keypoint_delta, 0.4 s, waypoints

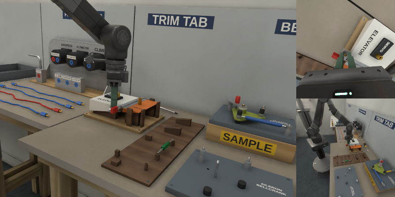R -100 257 780, 0 100 0, -7 0 100, 12. Base. Camera 345, 2 29 96, 100 -8 0

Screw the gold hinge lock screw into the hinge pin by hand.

R501501500507500513492500484 B500500500
